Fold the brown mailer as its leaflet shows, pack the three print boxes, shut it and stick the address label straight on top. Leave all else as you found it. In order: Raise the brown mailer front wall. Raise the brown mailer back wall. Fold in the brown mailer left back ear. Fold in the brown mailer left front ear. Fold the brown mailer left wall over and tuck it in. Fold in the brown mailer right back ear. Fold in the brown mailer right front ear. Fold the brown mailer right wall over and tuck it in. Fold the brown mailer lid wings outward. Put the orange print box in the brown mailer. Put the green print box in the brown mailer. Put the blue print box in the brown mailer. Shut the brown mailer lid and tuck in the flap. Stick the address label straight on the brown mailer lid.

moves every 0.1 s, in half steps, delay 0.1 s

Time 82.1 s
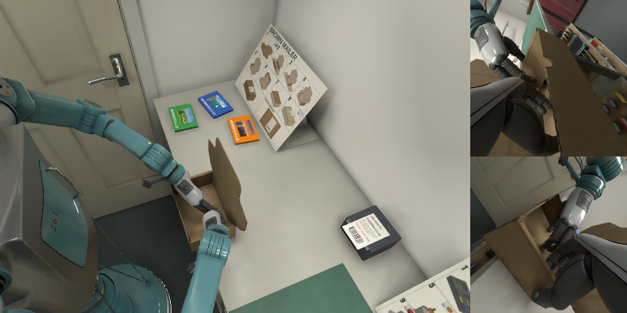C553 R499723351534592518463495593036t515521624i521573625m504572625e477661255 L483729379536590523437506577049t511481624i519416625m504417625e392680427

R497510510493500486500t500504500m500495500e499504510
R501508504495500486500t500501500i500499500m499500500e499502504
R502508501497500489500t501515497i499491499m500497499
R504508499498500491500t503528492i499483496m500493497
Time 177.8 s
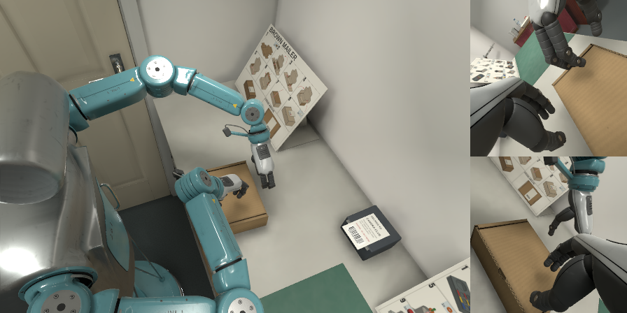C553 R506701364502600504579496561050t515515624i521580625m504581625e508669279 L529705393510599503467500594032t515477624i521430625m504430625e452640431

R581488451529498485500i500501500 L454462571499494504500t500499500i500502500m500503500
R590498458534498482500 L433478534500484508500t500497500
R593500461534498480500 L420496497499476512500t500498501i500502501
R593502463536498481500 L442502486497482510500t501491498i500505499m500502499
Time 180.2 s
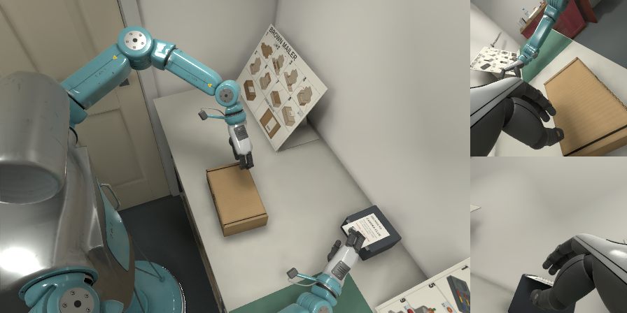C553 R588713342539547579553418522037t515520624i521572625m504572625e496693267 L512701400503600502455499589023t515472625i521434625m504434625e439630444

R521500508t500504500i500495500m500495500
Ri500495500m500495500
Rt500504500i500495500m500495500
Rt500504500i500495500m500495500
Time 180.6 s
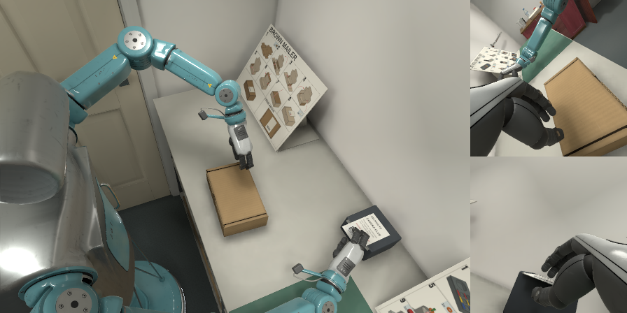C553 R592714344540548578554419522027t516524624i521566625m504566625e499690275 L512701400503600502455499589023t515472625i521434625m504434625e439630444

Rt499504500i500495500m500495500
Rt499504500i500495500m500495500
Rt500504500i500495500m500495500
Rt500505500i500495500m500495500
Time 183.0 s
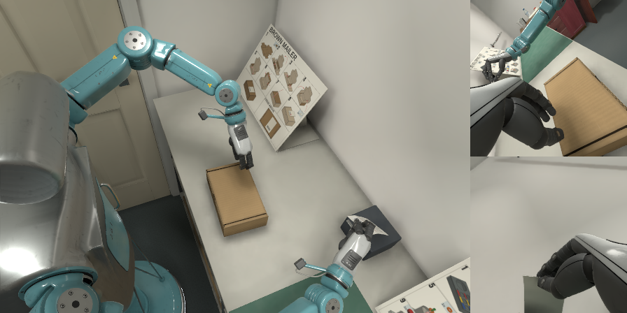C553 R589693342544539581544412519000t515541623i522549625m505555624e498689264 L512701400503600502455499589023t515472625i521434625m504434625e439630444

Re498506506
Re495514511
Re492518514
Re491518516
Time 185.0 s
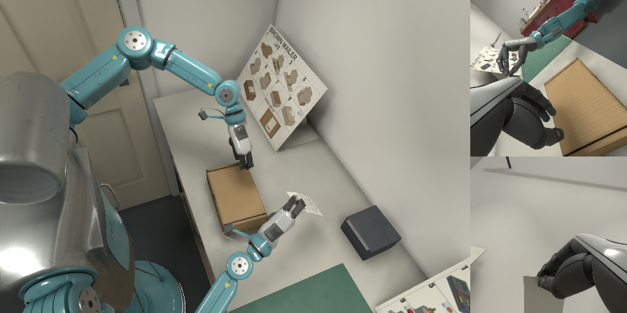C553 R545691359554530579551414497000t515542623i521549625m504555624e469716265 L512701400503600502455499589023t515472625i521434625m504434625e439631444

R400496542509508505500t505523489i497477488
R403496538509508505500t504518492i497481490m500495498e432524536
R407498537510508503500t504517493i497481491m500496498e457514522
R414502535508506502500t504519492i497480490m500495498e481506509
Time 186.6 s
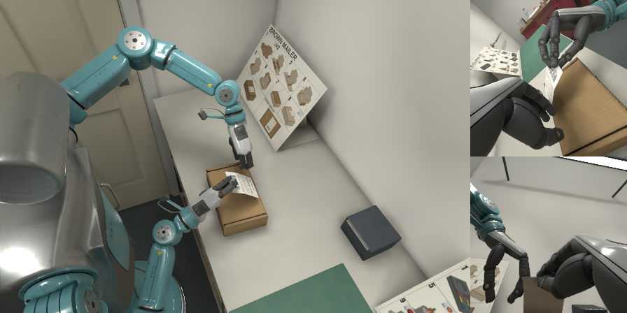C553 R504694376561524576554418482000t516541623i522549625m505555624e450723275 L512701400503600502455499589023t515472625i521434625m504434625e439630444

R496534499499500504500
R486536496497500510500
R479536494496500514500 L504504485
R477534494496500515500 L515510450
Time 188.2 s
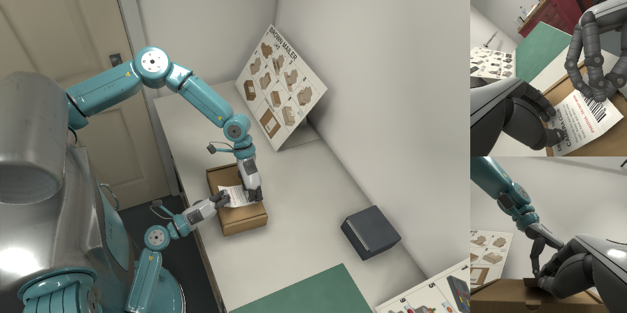C553 R498710374553542574572432487000t514541623i521549625m504556625e440724273 L519713379503600503455499589024t515473625i521435625m504435625e452636430

R507496506478480505500t501503499i500497499m500499500e546494481 Li500498501
R510494509469470506500t500499500i500501500m500501500e581486476 Li500498501
R511496511466468512500t500498500i500501500m500502500
R513500514468472520500t501498500i500501499m500503500 Lt500497499i500497501
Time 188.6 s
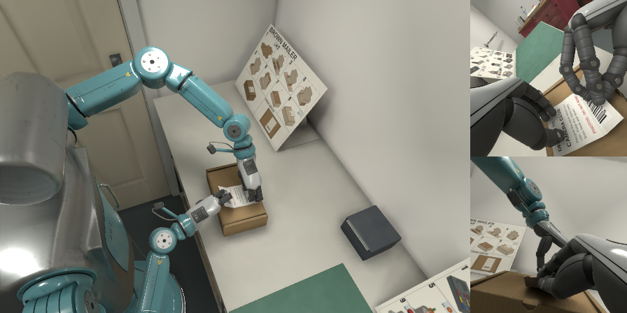C553 R499710375541555573575434509000t513540623i521551626m504556625e449723269 L519713379504600503455499589024t515474625i521436625m504434625e452636430

R511504511476482537500t501497500i500502499m500504500
R506508508482494543500t502490501i500511500m500508500 Li500496501
R491508502487498534500t503485501i500515499m500509500 Lt500496499
R478504496492500521500t504484502i500512500m500505501
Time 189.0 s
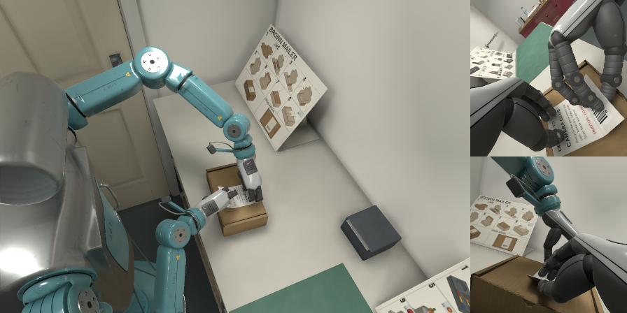C553 R499711376518574565586456526010t512535623i521558625m504563625e464719271 L519713379504600502455500589024t515474624i521435625m504434625e452637431

R465492484t505485502e493502496 Lt500498500
R458488480501498504500t506484502 Lt500495499i500501500m500501500
R468488487t506486502i500500501 Lt498493499i499503500m500502500
Rt500502501 Lt499491498i499505499m500503499
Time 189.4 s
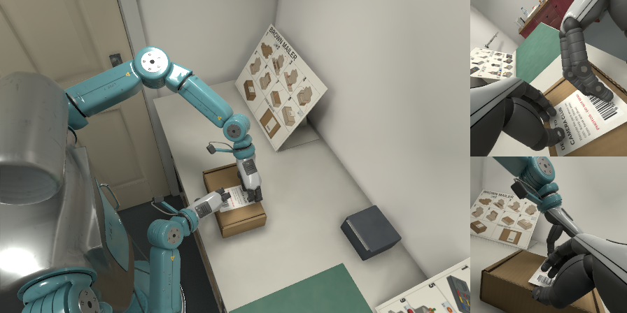C553 R491710372512576564589463528031t517520624i521567625m504566625e462719271 L519713378504600502455500589021t516472624i521436625m504435625e452637431

Rt498507500
L498524506t500495499i500503500m500501500
Lt499497500i500502500
Lt499498500i500501500m500499501
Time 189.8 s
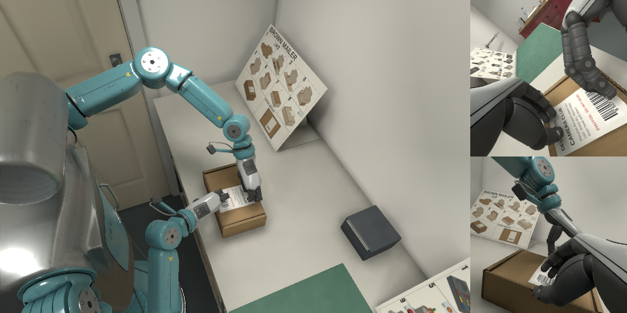C553 R492710372512576564589463527025t515526625i521566626m504566625e462719271 L519713378504600502455500589018t516470623i521437625m504437624e452637431

R505502503t500501500 Lt499499500i500500501
R505504503 Lt499500500i500499500m500499500
Lt499501500m500498500
hold
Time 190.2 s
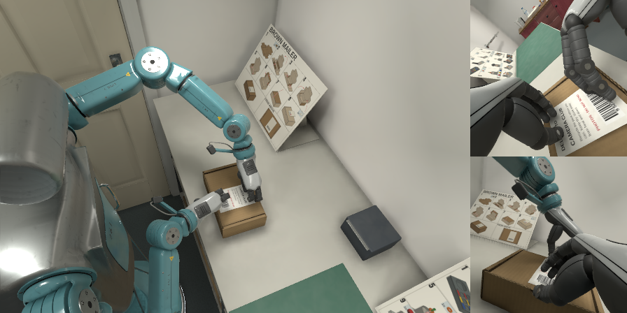C553 R492710373512576564589463527024t515527625i521566626m504566625e463719271 L519713378504600502455500589018t516470624i521437624m504436625e452637431

Lt499502501i500499501
R505500497t500499500i500501500m500501500 Lt499501501
R516488471501498498500t500494500i500506500m500507500 L497508505502496501500
R530476435502494494500t500488500i500512500m500512500 L491492504502492501500t499503501i500497501m500498501
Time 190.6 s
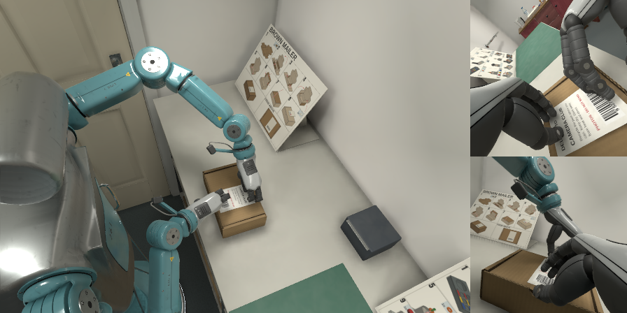C553 R493709370512576564588462528027t515526625i521568626m504568626e463719268 L519713378503600502454500589019t516470624i521437625m504435625e452636431

R543476410505490491500t500484500i500516500m500516500e532452380 L465486493502494501500t499504501i500496501m500497501
R549480403506486487500t500486500i500513500m500513500 L435488479
R554486407506484487500 L443504483i500498500
R561488413505484489500 L471522492
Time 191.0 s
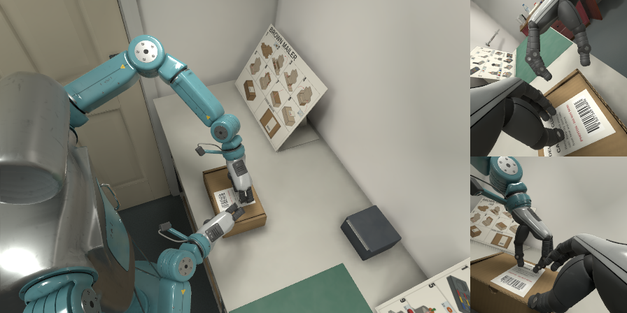C553 R502705353513573567583455533058t515510625i522584626m504584626e468710248 L510711376503600503451499587026t515473625i521433626m504432626e449629432

R570490417505486491500 L494522498499500502500
R573488420505486491500
R575488421505486491500 L496502499
R574488423505486489500 L492488498t500500499i500498500
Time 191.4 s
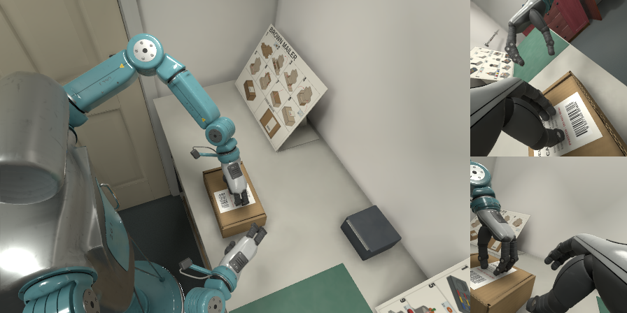C553 R516702336510570571575448540062t515508625i522585626m504585626e471689225 L509713375503600503451499587026t515474625i521433625m504433625e448628432

R551490447504490493500 L470484490
L445490481
R501500498 L450510485
L477522494
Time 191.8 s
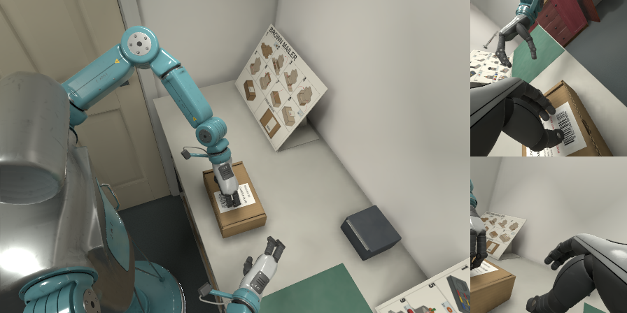C553 R525700327508568573571444544062t515508625i522585626m504585626e472674217 L501711373503600503451499587027t515474624i521432625m504432626e446622432

L494522498i500501500
hold
L499482504500500500500
L499450512
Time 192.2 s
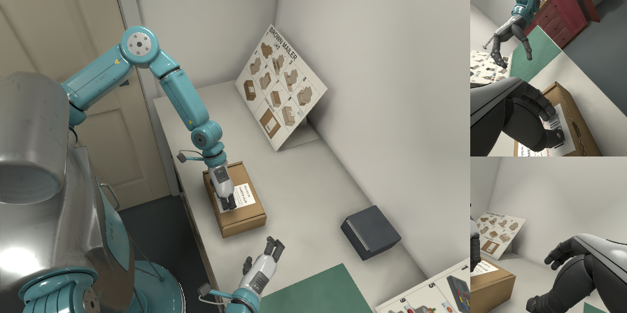C553 R525701327509568573571444543062t515508625i522585626m504585626e472675217 L499714372503600502451499587026t515474624i521433625m504433625e446621431

L498434537494498498500
L494446569486496496500
L492462591481494493500
R501500502 L490470599481494493500
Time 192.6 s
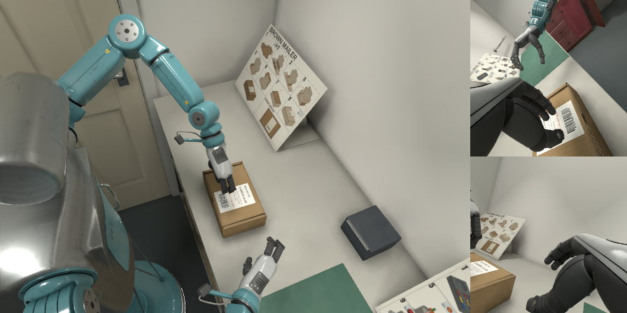C553 R525701327509568573571444543062t515508625i522585626m504585626e472675217 L498702382506600496449506586026t515474624i521433625m504432626e437620440

L490470601481494495500
L490470599481494495500
L494482569486496496500
L499494529
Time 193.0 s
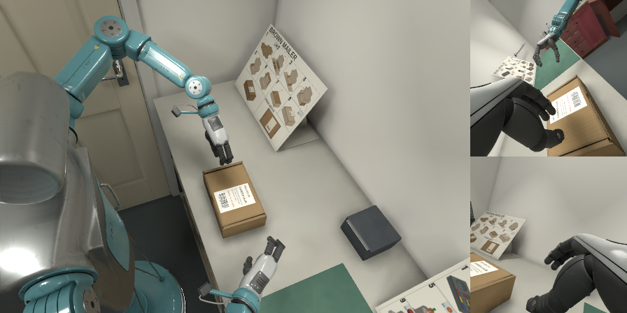C553 R525701327509568573571444543062t515508625i522585626m504585626e472675218 L496695402511598483446521582026t515474624i521433625m504432626e419631457

hold
hold
hold
hold
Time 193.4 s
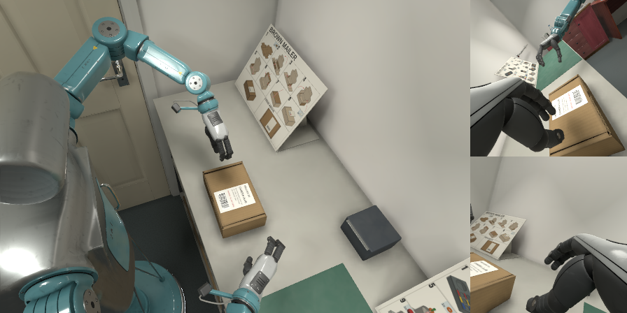C553 R525701327509568573571444543062t515508625i522585626m504585626e472675218 L496695404511598482446521582026t515474624i521433625m504432626e417633458

R498500499
R496500499
hold
hold
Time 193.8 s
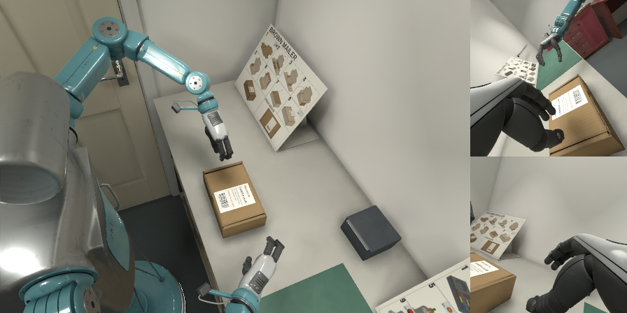C553 R524701327509568573571444543062t515508625i522585626m504585626e472675217 L496695404511598482446521582026t515474624i521433625m504432626e417632458

hold
hold
hold
hold
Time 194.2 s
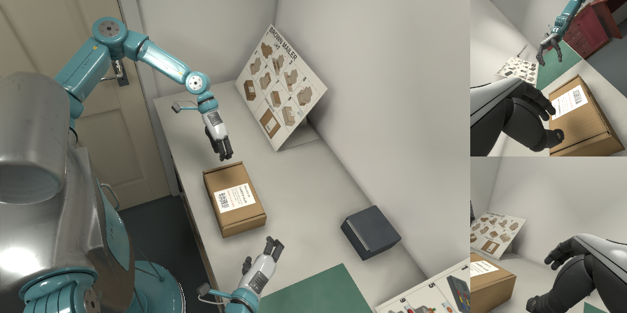C553 R524701327509568573571444543062t515508625i522585626m504585626e472675217 L496695404511598482446521582026t515474624i521433625m504432626e417632458

hold
hold
hold
hold
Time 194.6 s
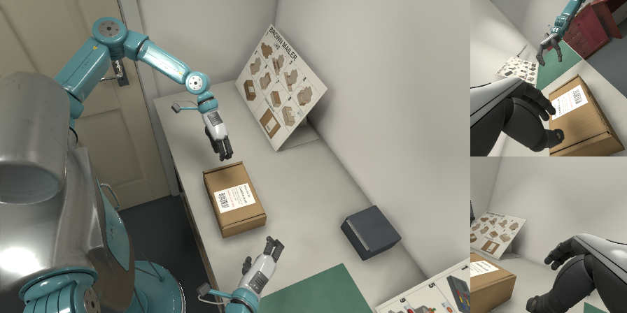C553 R524701327509568573571444543062t515508625i522585626m504585626e472675217 L496695404511598482446521582026t515474624i521433625m504432626e417632458

done
